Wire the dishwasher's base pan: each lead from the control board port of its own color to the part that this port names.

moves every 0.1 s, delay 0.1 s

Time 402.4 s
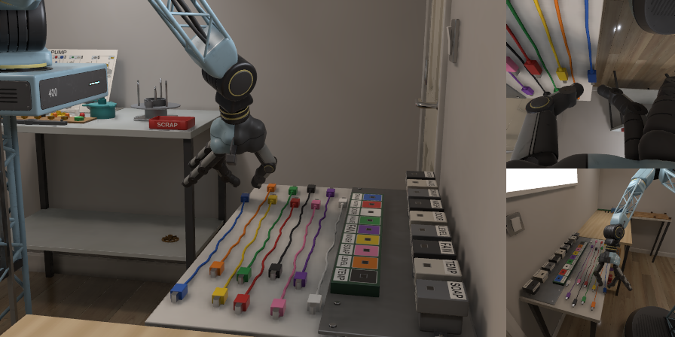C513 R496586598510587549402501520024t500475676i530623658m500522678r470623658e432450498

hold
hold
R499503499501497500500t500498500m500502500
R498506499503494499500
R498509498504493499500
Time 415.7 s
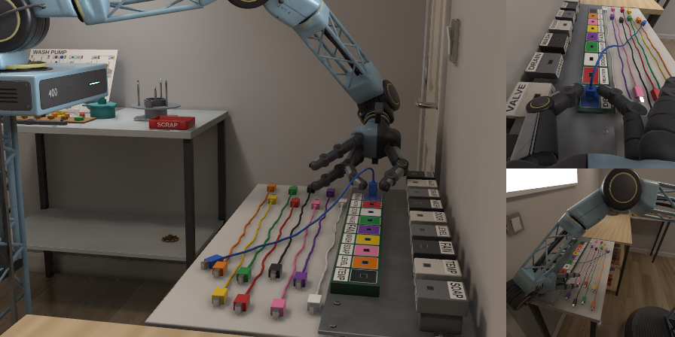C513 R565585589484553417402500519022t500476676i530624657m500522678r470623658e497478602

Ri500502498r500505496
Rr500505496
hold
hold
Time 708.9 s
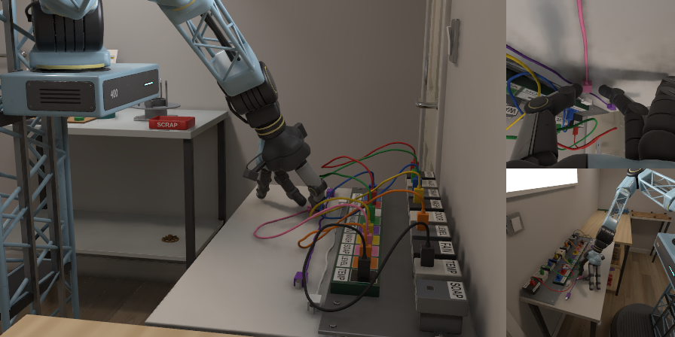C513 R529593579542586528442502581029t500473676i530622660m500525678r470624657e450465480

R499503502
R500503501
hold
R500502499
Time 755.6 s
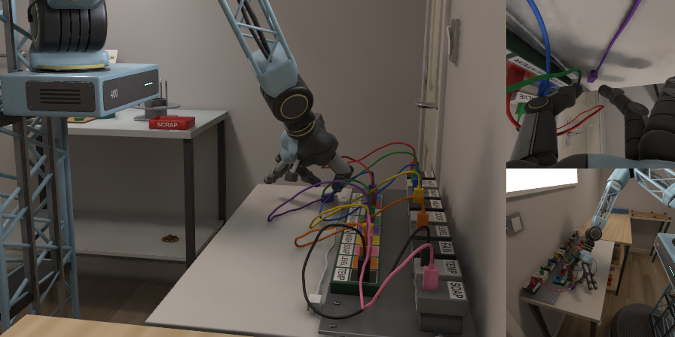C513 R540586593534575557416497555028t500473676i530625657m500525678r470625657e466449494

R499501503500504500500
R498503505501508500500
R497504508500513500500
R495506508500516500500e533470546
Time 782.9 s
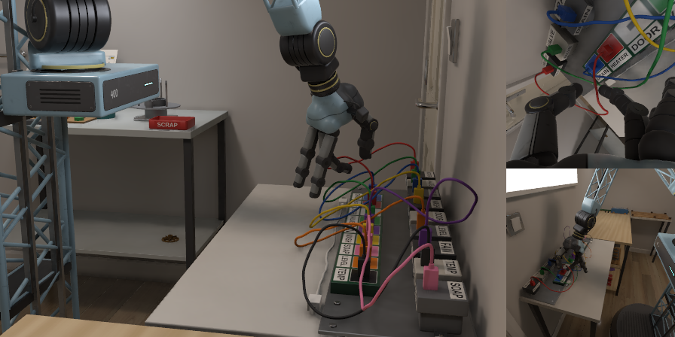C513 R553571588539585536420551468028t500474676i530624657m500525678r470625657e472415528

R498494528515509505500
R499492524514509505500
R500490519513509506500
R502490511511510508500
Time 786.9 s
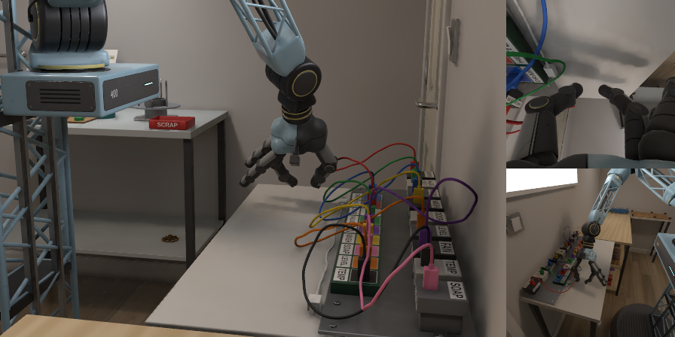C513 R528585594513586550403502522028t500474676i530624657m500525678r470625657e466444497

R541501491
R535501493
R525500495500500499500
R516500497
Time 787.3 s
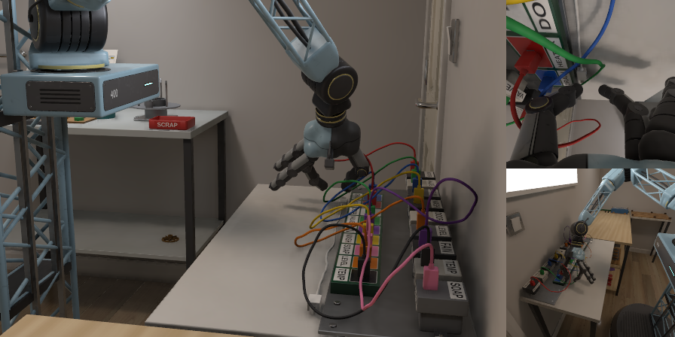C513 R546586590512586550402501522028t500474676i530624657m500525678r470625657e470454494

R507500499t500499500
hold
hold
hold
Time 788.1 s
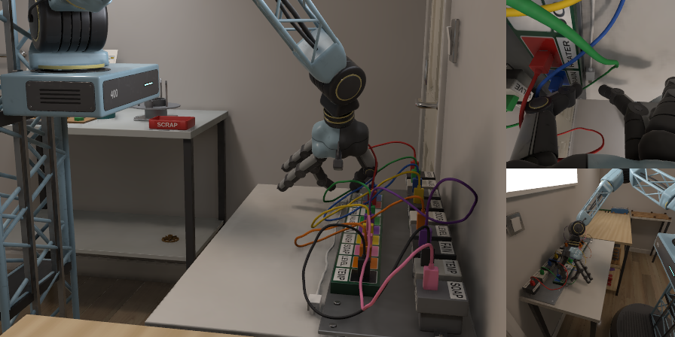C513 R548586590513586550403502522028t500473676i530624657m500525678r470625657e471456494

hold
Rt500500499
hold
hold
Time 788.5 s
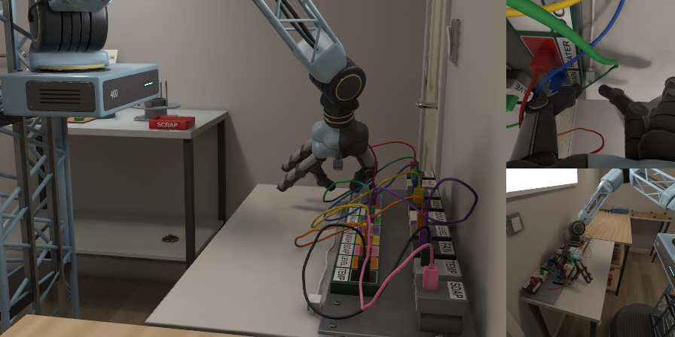C513 R548586590513586550403502522028t500473676i530624657m500525678r470625657e471456494

hold
hold
hold
Rt500500501
R499500500
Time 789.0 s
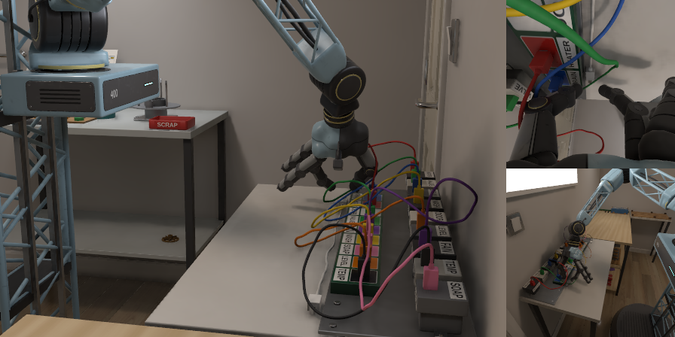C513 R548586590513586550403502522028t500473675i530624657m500525678r470625657e471456494

R497502500504500499500
R495503499508499499500e484530478
R493504498512499498500e475543470
R493503499514499498500e468553466
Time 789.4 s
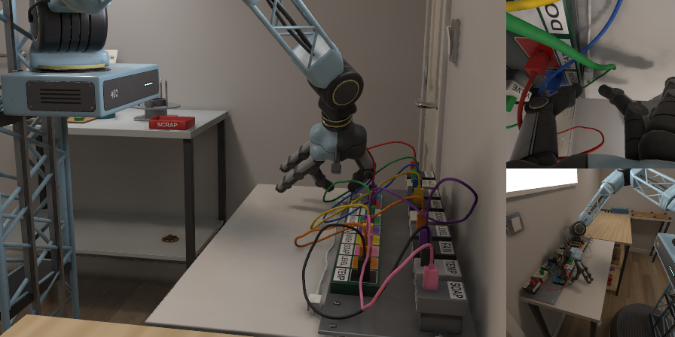C513 R547587590513583554402501522028t500473676i530624657m500525678r470625657e468461490

R491505499516499498500e464565466
R491504498516499498500e462569470
R493506499514500498500e467562478
R495507500510500498500
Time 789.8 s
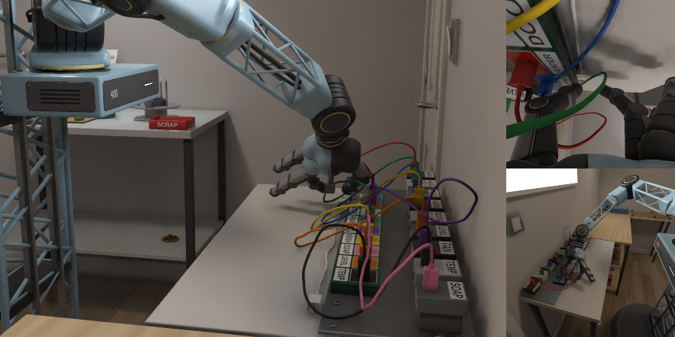C513 R544588589514570570402500520028t500473676i530624657m500525678r470625657e454485477

R497507501506500499500
R499507500
R500505500501500500500
hold
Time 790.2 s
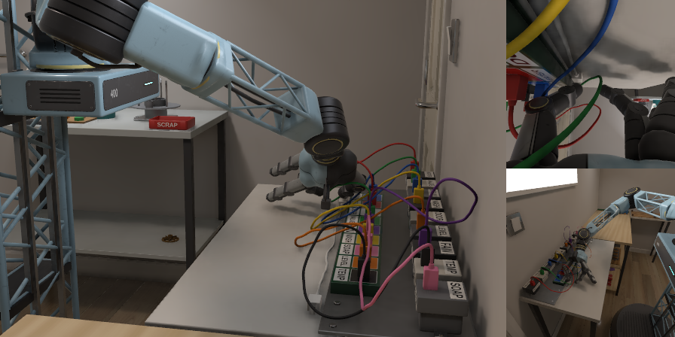C513 R542590589516562577402499520028t500473676i530624657m500525678r470625657e448498473

hold
hold
hold
hold
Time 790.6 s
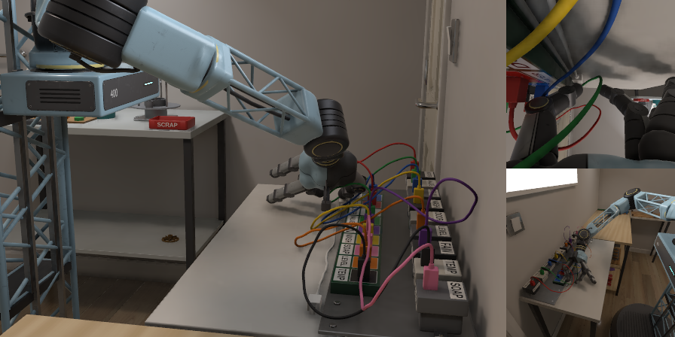C513 R542591589516562577402500520028t500474676i530624657m500525678r470625657e447499473

Rt500499500
R500502500
hold
R500503500
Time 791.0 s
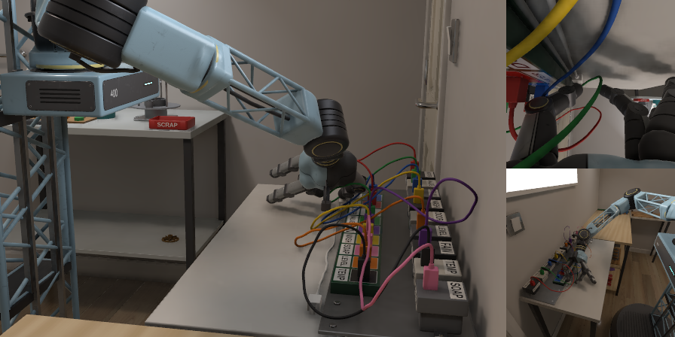C513 R542591589516562577402500520028t500474676i530624657m500525678r470625657e447500473

hold
hold
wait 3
R500504500
Rt500498501
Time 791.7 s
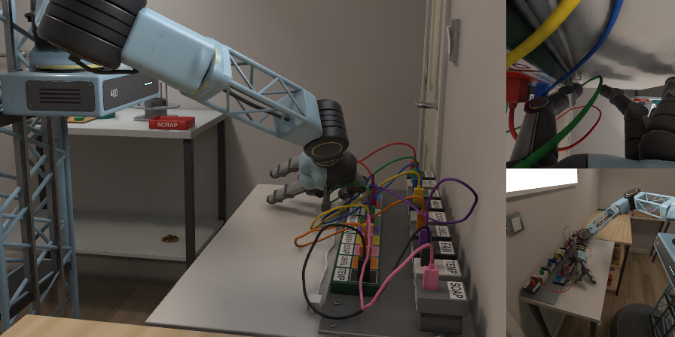C513 R542591589516562577402500520028t500474676i530624657m500525678r470625657e447500473

hold
R499504500
hold
Rt500497501
R500504501
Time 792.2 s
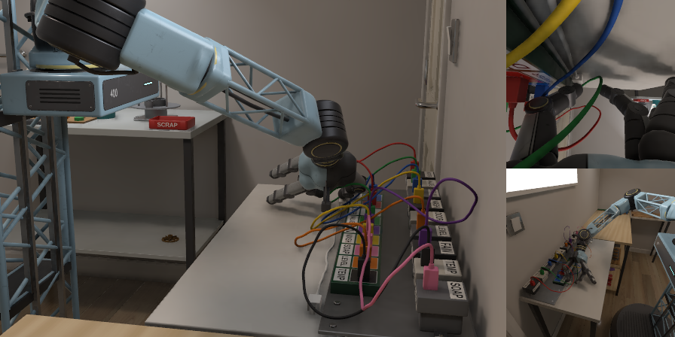C513 R542591589516562577402501520028t500474676i530624657m500525678r470625657e447500473

R498504503
R496504505
R493504509
R491504512
R489504513
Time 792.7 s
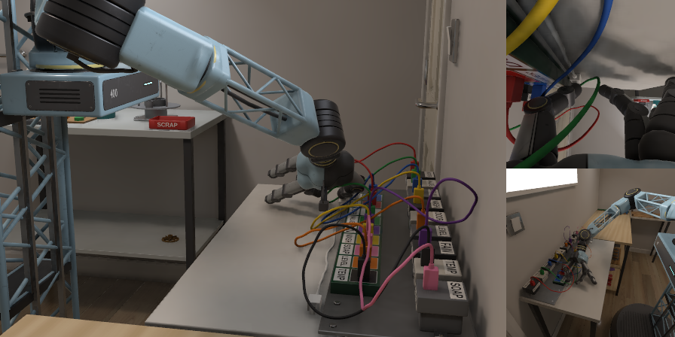C513 R542591590517562577402501521030t500472676i530624657m500525678r470625657e447499473

R489504513t500502500
R489505513t500503500
R490502513t500503500
R491499511
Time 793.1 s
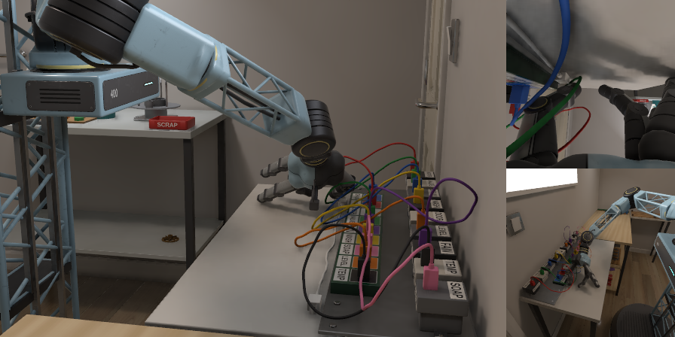C513 R537592596516562577402500521030t500471676i530624657m500525678r470625657e448498474

R491499510
R492499509
R494498507
R497493504498500500500
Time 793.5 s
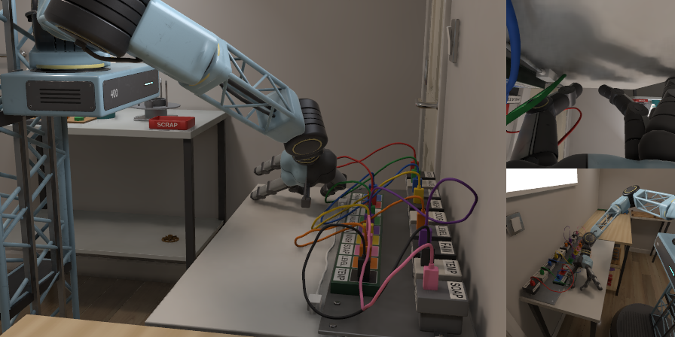C513 R533592600516562577402499521029t500473676i530624657m500525678r470625657e450495474

R501488500496500501500
R505488498491499501500e521453514
R508491497486499502500e531441523
R511492497482500503500e536433532
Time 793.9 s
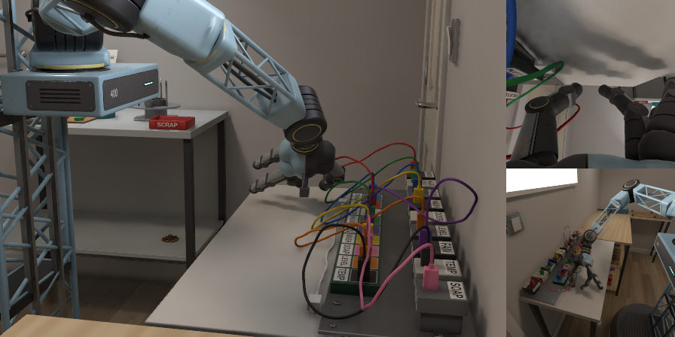C513 R533588600515567573402500520028t500473676i530624657m500525678r470625657e454484477

R512492496480500503500e536437537
R510493496483500502500e531443538
R508495497487500501500e525453535
R504497498492500501500e515471523
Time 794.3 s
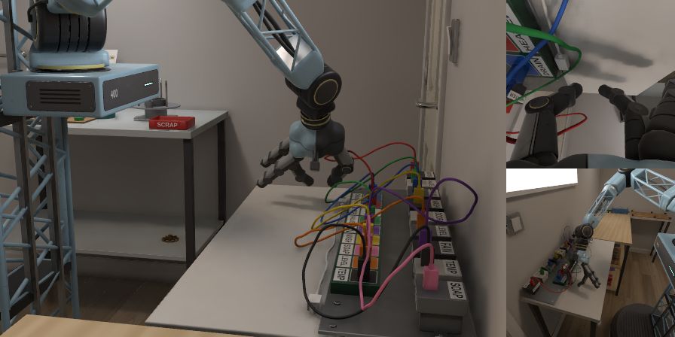C513 R538586598512583554402502520028t500473676i530624657m500525678r470625657e468459491

Re507488511
hold
hold
hold
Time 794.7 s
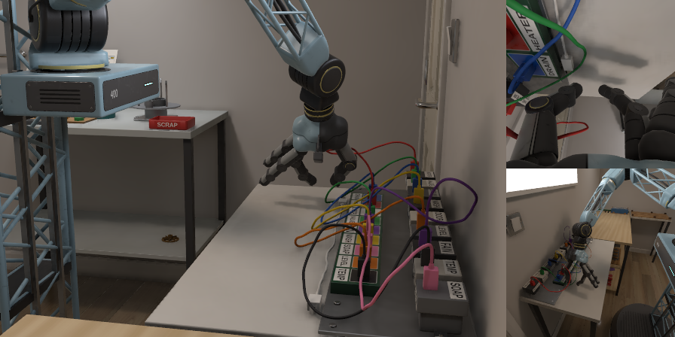C513 R539585598512587548402502520028t500473676i530624657m500525678r470625657e472452497

hold
R500501494501504500500
R500501487503508499500
R500500479506513498500
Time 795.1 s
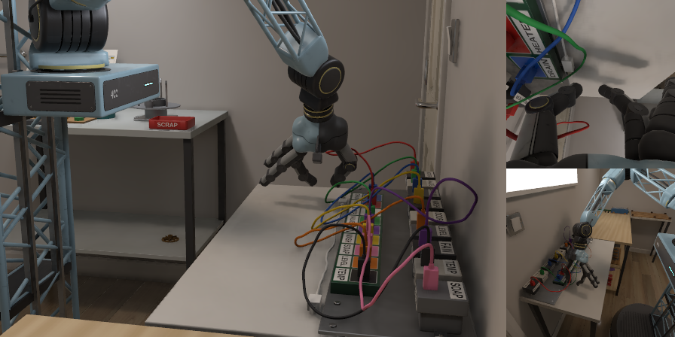C513 R539585596513586548403502523028t500473676i530624657m500525678r470625657e471451497

R500501474507516498500
R500505476506514499500
R501509482504509499500
R501513489
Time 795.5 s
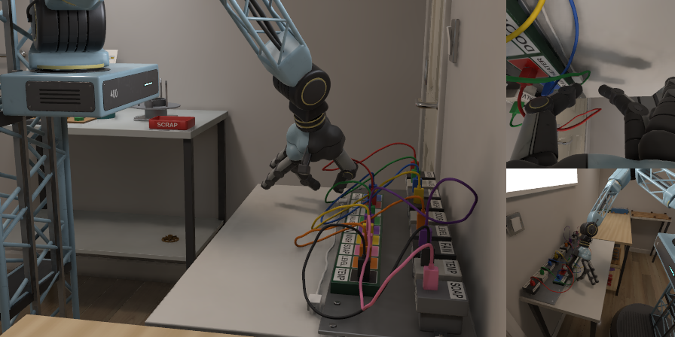C513 R539586588524582552409501540028t500473676i530624657m500525678r470625657e462452491

R501513494
R501511500500500500500
R501507504
R501503508
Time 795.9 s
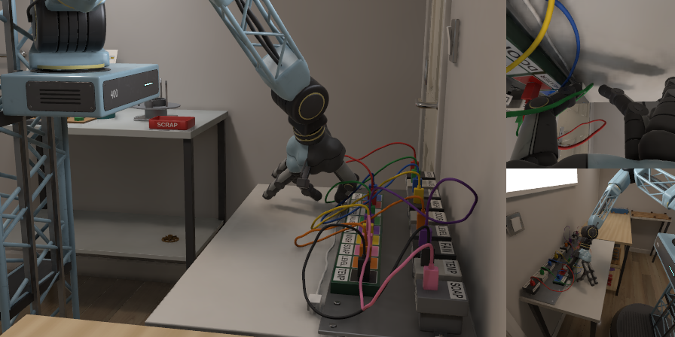C513 R540591585526581553410501543028t500473676i530624657m500525678r470625657e462456488

R500501511
R499501514
R498500515
R498500516t500500499
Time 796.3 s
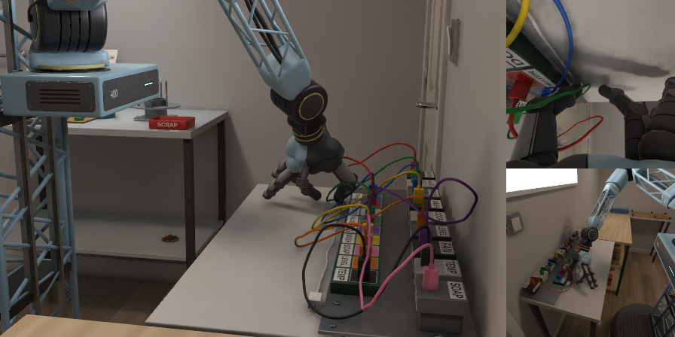C513 R540592589527581552410501543028t500473676i530624657m500525678r470625657e467453493

R498500516
R498500517
R498501517
R498501517
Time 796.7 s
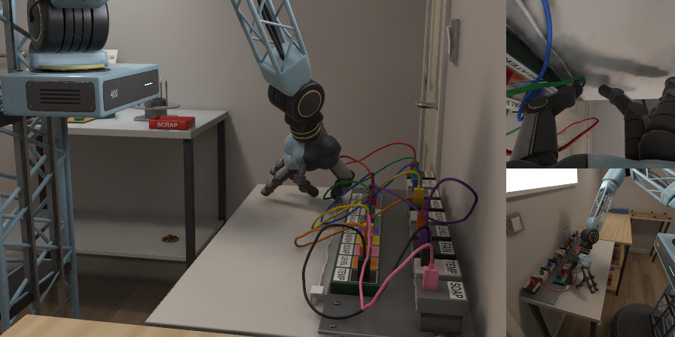C513 R539592596527581552410501543028t500473676i530624657m500525678r470625657e474447501

R499501516
R499501514
R499501510t500501500
R499501505
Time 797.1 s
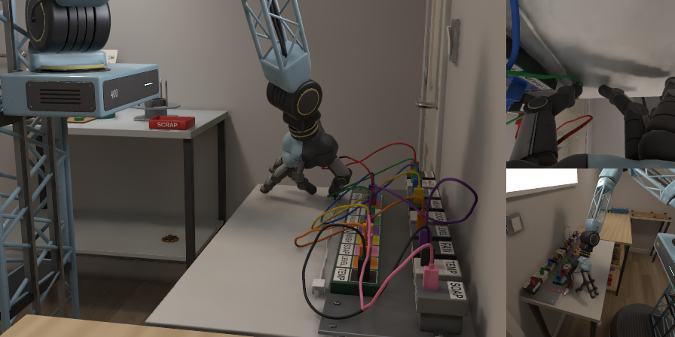C513 R539592602527581552410502543029t500472676i530624657m500525678r470625657e481442511

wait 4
Rt500502501
hold
hold
Rt500502500
hold
R499501500
R499499497
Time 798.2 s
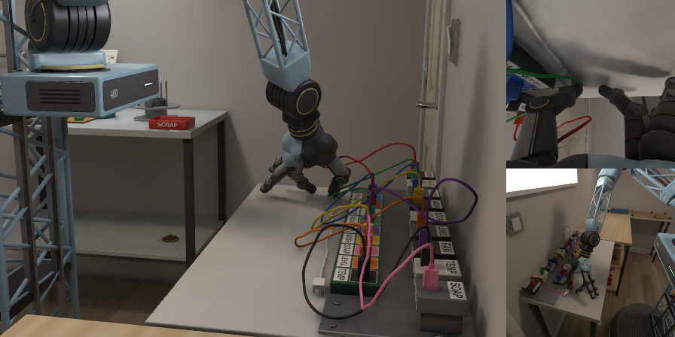C513 R539592603527581552410502544028t500473676i530624657m500525678r470625657e483440513

R500496493t500502499
R501492484
R500489477
R498484476t500500499
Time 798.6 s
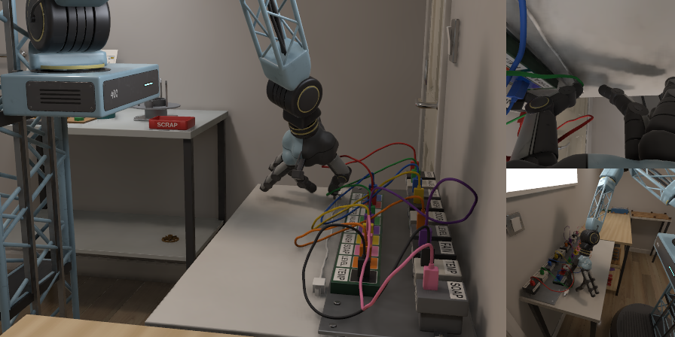C513 R538591601526581552410501543028t500474676i530624657m500525678r470625657e478442507

R498480482500499500500t500499500
R501483495500495500500
R506489507500490500500
R511497515501484500500
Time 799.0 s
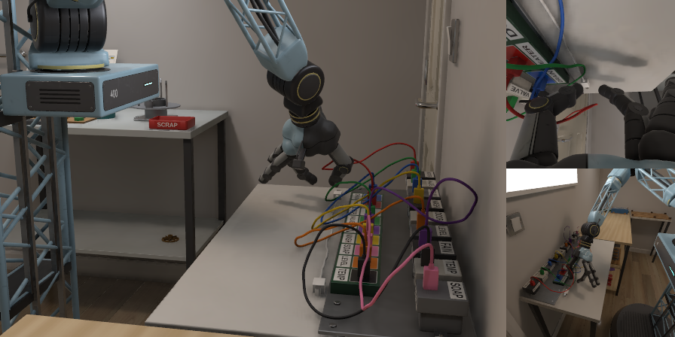C513 R538584593526581552409501542027t500474675i530624657m500525678r470625657e464448494

R514501520501481500500
R515505520500481500500
R514506520500482500500
R510507516500487500500t500499500
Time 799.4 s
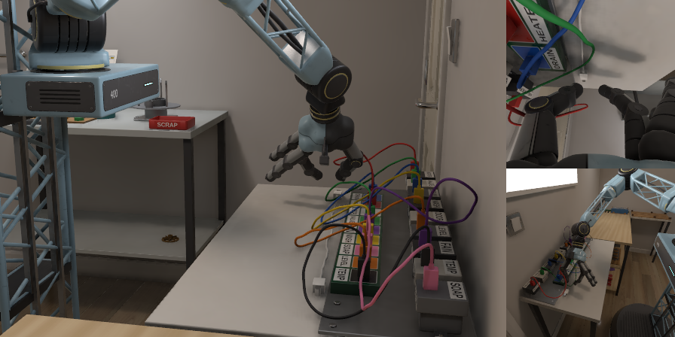C513 R543583600511581557401501517027t500474676i530624657m500525678r470625657e467468487

R506507508500492500500
R502505504
hold
hold
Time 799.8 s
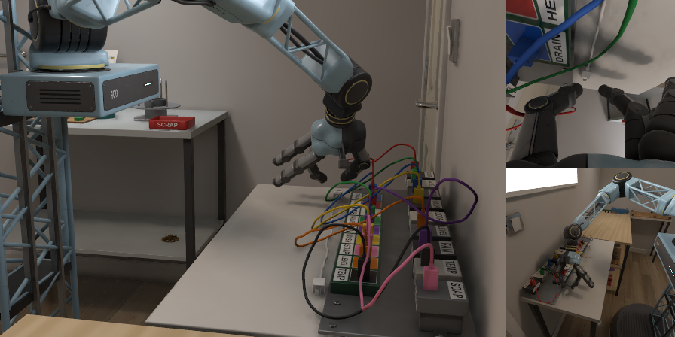C513 R546586604503581558400501503028t500473676i530624657m500525678r470625657e473477488

hold
hold
Rt500499501
hold
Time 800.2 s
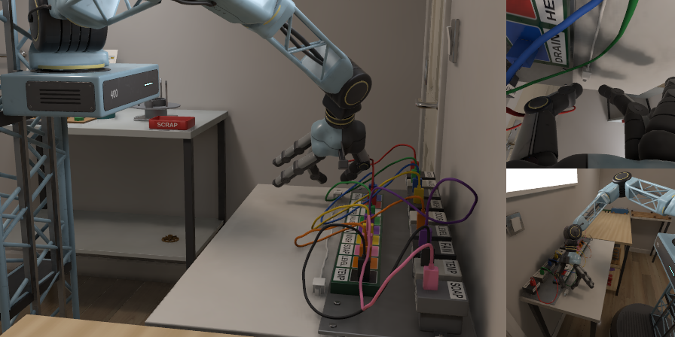C513 R546586604503581558400501504028t500473676i530624657m500525678r470625657e473477488

R500502499498503500500
R500504499496507500500
R500507500493510500500t500501500
R500510499492511500500
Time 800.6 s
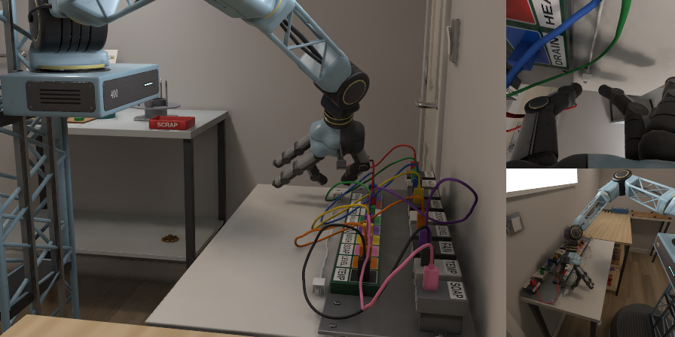C513 R546587604506583556400501508029t500472677i530624657m500525678r470625657e474473490

R501512499494509500500
R500512499
R500511499499502500500
R500509499
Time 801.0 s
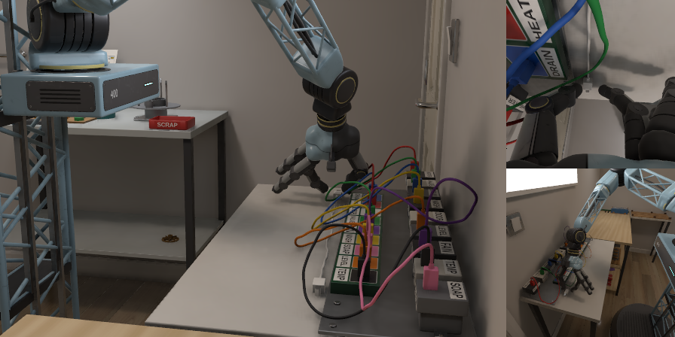C513 R546591604512587548402502520029t500473676i530624657m500525678r470625657e480460499

R500505501
R500504500t500499500
hold
Rt500498500
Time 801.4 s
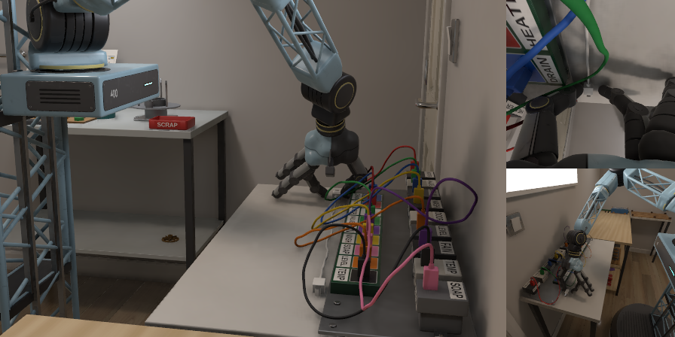C513 R546593604513587548402503521027t500475676i530624657m500524678r470625657e482460500

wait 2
Rt500498500
hold
Rt500497500
Rm500501500
Rt500500501m500499500
Rt500503501m500496501
hold
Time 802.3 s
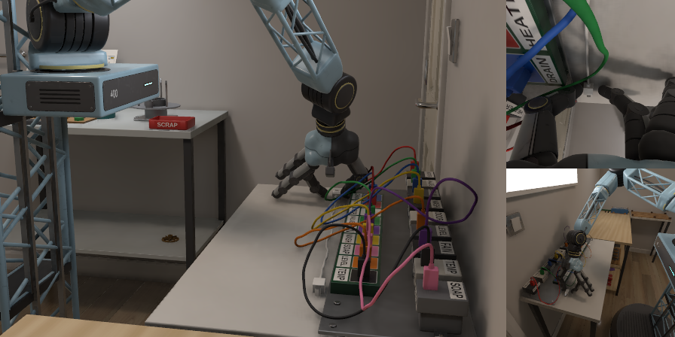C513 R546594604512587548402502521027t500474675i530624657m500524678r470625657e482460500

R500503499t500504500
Rt500505500m500494500
R501504499500500500500t500505500m500494500
Rt500505500m500493499
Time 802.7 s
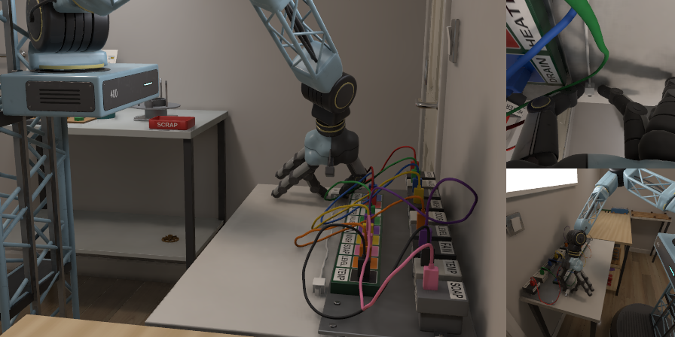C513 R546593604512587548402502521023t500477676i530624657m500523679r470625657e481461500

Rt500505500m500493499
Rt500502500m500499500
Rt500504498i500498501m500492497r500499501
Rt500509496i500493506m500484494r500495504
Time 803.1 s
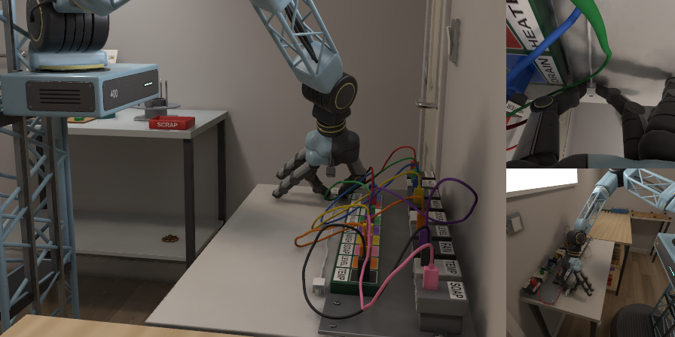C513 R546593603513587548402503521015t500481676i530624657m500519679r470625657e481461500

Rt500513495i500493506m500479492r500491507
R499502500i500492506r500492507
R499500500i500492506r500492506
R498496500499500501500i500492506r500492506
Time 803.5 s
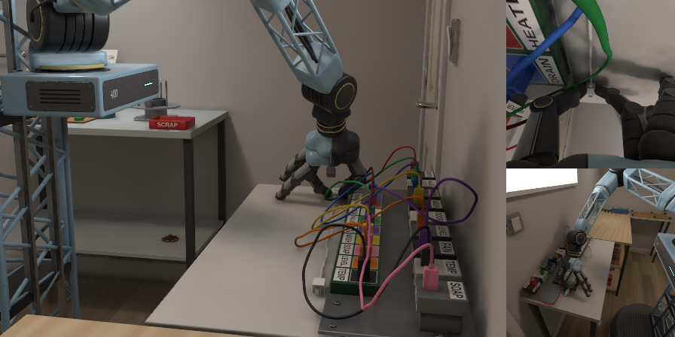C513 R546594603513587548402503521012t500481675i530618662m500517678r470617663e481461500

R497488498497500501500i500492505r500492506
R496479497495500501500i500492505m500481492r500492505
R493472494491500502500t500508497i500492505m500487495r500493504e495463515
R491467491487500503500t500507498i500492505m500489496r500497502e495453524
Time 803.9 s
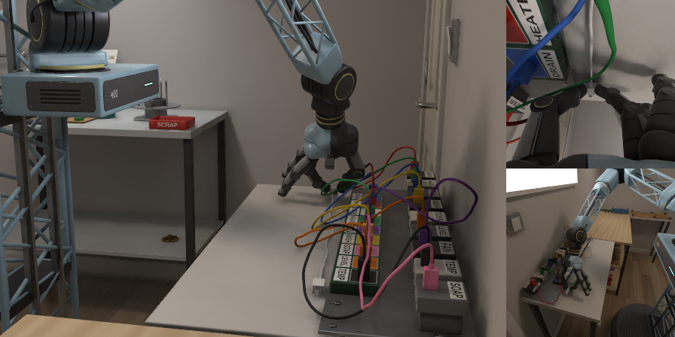C513 R545589603512589545402502521012t500481675i530609669m500517678r470609670e481454502

R490466489484500504500t500506498i500492505m500490497r500495502e495445533
R490468487482500505500t500507498i500492504m500488496
R491472485481500505500t500509497i500494503m500486495r500497501
R493476483481500505500t500511496i500496502m500484493r500495502
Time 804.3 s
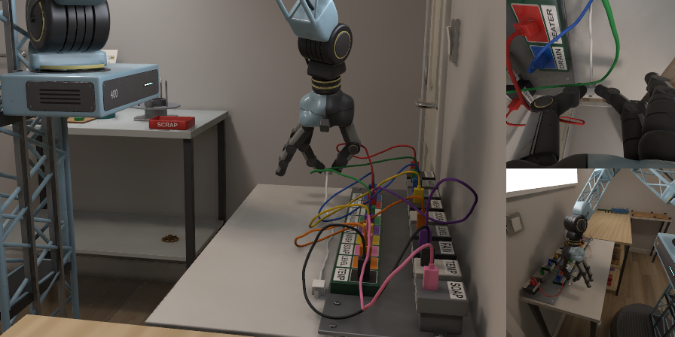C513 R541576598507596525402502521013t500481676i530600674m500517678r470601673e478433514

R495480481481500505500t500512496i500497501m500482493r500494503
R497482480481500505500t500513495m500480492
R497484479480500505500
R498484480480500505500
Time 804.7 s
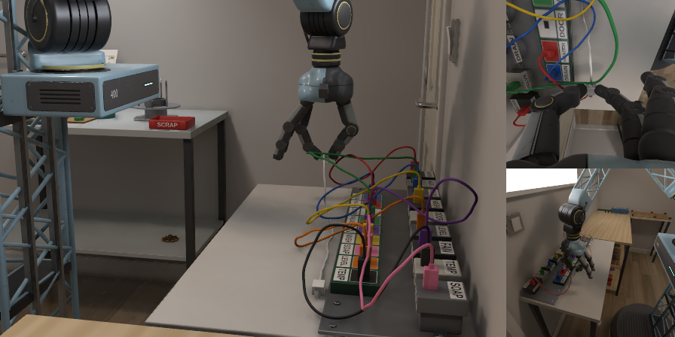C513 R539567589502600499402502520012t500481676i530595676m500517678r470596676e478419529

R501487481480500505500
R504489482481500505500
R508494483480500505500
R512496484480500504500
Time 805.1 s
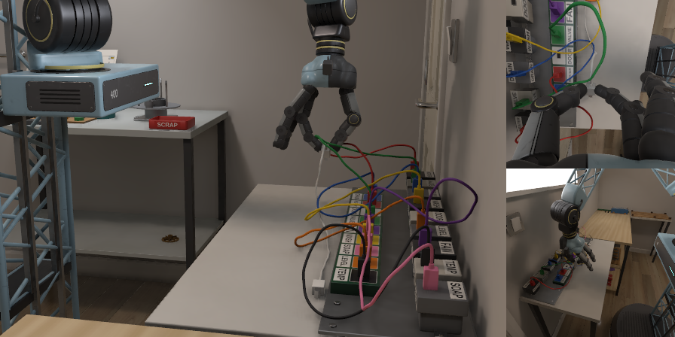C513 R539561581495596473402501520012t500481676i530595676m500517678r470595676e482414543

R514499485480500504500
R515499484480500504500
R515500484480500504500
R516501485480499504500e530523525
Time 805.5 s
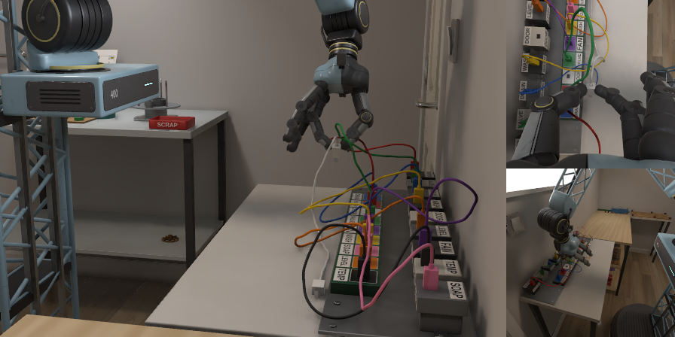C513 R543560575491587451402501520012t500481676i530595676m500517678r470595676e492418554

R516505486480499504500
R517510486481500504500
R519519489482500504500
R520527491483500503500
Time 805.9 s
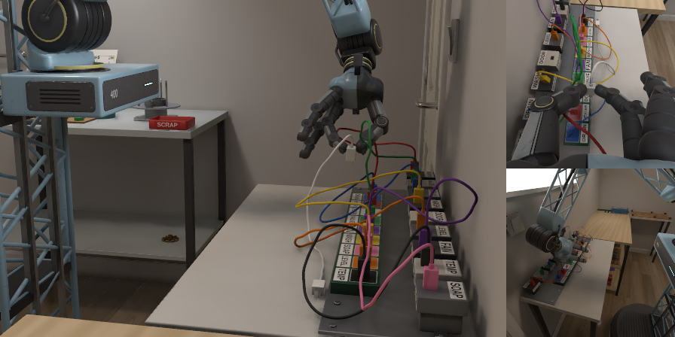C513 R549560568487570430402501519012t500481676i530595676m500517678r470595676e504428564

R518533494486499502500
R514534496490499502500
R508528498
R503522499497499500500t500511496m500483493
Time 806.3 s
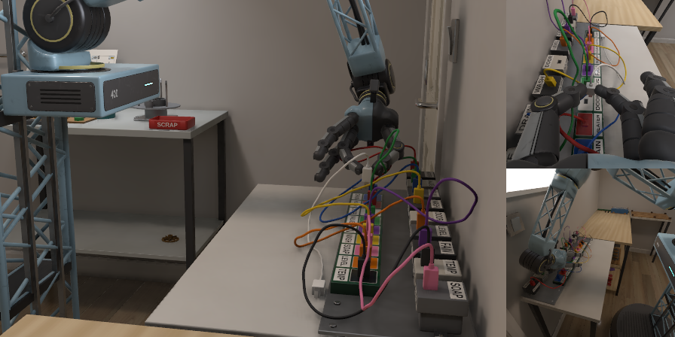C513 R557571564484554417402500520012t500481676i530595676m500517678r470595676e517445573

R500514500t500510496m500485494r500499500
R499509500500500500500t500511496m500483493
Rt500512495m500481492
Rt500513495
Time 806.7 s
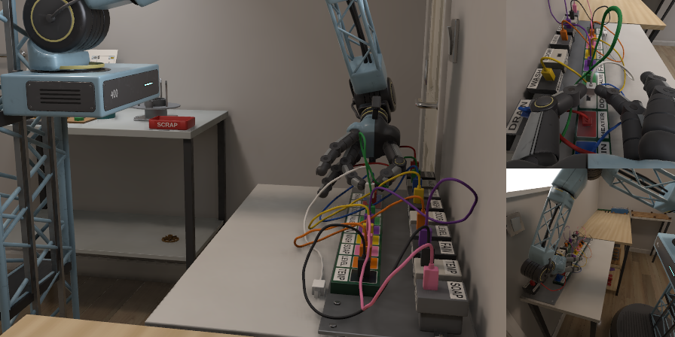C513 R559579564484550415402501519012t500481676i530595676m500517678r470594677e520451575

R500500500r500501500
hold
hold
hold
R501502501499499500500
